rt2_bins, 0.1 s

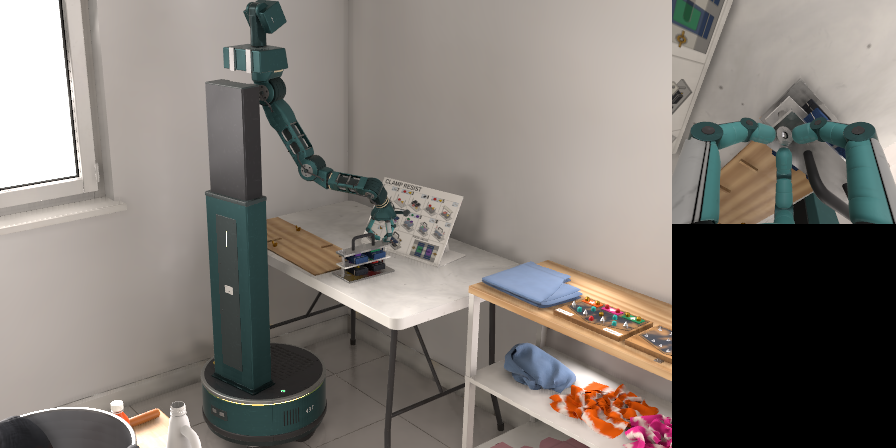R 261 -429 117, 0 0 -100, -100 0 0, 22, tips 0 -20 136, 17 10 136, -17 10 136. Base. Camera -2329 -2419 1288, 72 62 -32, 65 -76 0

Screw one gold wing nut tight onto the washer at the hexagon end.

0 128 127 128 128 128 128 217 128 128 128 128 128 128 128 128 128 128 128 128
